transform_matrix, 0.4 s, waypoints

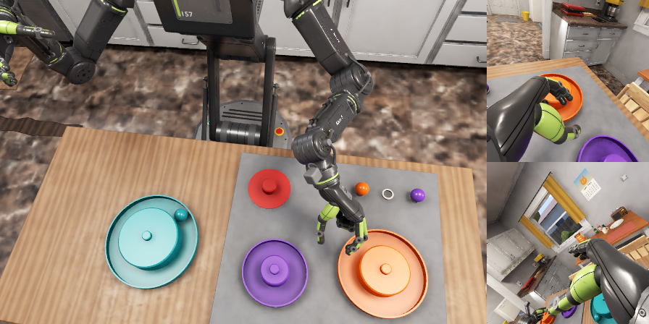R 454 -229 443, 22 98 -5, 96 -21 17, 96, tips 15 -12 123, 21 106 124, 4 106 125, -13 107 122, -28 104 102. L 649 422 130, 72 -11 -69, -14 -99 1, 46, tips 15 -16 124, 24 -77 125, 7 -77 125, -10 -40 66, -21 -39 60. Base. Camera 859 327 939, -42 -16 -89, -19 98 -9
right matrix: -0.160 0.963 0.217 0.454 0.084 -0.205 0.975 -0.229 0.983 0.175 -0.048 0.443; gripper: 0.096; thumb: 0.015 -0.012 0.123; index: 0.021 0.106 0.124; middle: 0.004 0.106 0.125; ring: -0.013 0.107 0.122; little: -0.028 0.104 0.102
left matrix: 0.685 -0.136 0.716 0.649 -0.083 -0.991 -0.108 0.422 0.724 0.014 -0.690 0.130; gripper: 0.046; thumb: 0.015 -0.016 0.124; index: 0.024 -0.077 0.125; middle: 0.007 -0.077 0.125; ring: -0.010 -0.040 0.066; little: -0.021 -0.039 0.060
base: 0.000 0.000 0.000

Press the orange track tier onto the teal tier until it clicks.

right matrix: -0.160 0.963 0.216 0.454 0.084 -0.205 0.975 -0.229 0.984 0.174 -0.048 0.443
left matrix: 0.695 0.030 0.718 0.657 0.040 -0.999 0.004 0.508 0.718 0.026 -0.696 0.128; thumb: 0.014 -0.016 0.124; little: -0.022 -0.039 0.059
